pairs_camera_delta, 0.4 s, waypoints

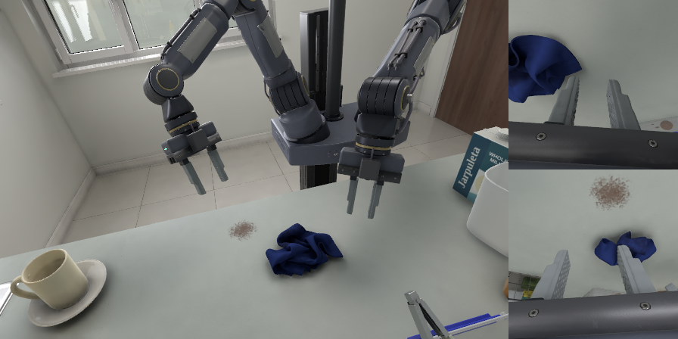R -93 28 584, 41 89 20, 72 -45 52, 50. L 218 82 546, -6 96 28, 92 17 -36, 29. Camera 497, -12 -82 -56

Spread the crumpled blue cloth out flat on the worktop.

R: position x=+44 y=-15 z=+19 rotation rx=-6.2 ry=-6.4 rz=-12.4 grip=+1 | L: position x=-34 y=+57 z=+0 rotation rx=-4.5 ry=+6.2 rz=+5.8 grip=-3
